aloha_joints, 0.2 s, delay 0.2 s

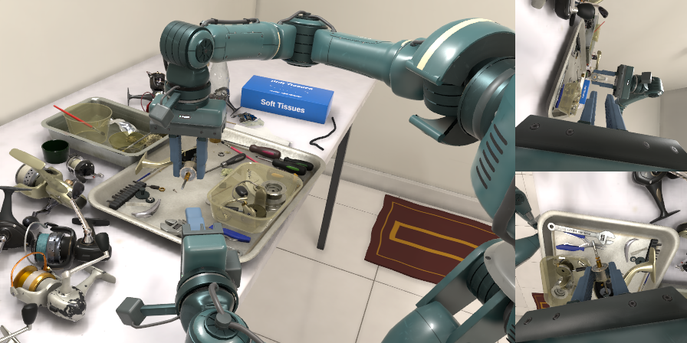R joints 68 73 -63 106 88 -100 -30, 409 -382 104, -5 1 -100, 88 -48 -5, 28. L joints 48 -1 -56 66 -57 51 -172, 451 -218 120, -18 -98 0, 0 0 100, 16. Torso joints 289. Camera 620 299 530, -38 -77 -51, -92 39 10
[0.838, -0.009, -0.985, 1.150, -0.996, 0.883, -3.001, 0.15, 1.193, 1.276, -1.096, 1.846, 1.533, -1.740, -0.525, 0.26, 0.289]

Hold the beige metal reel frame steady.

[0.838, -0.009, -0.985, 1.151, -0.996, 0.883, -3.000, 0.15, 1.244, 1.123, -1.083, 1.867, 1.500, -1.794, -0.668, 0.00, 0.289]
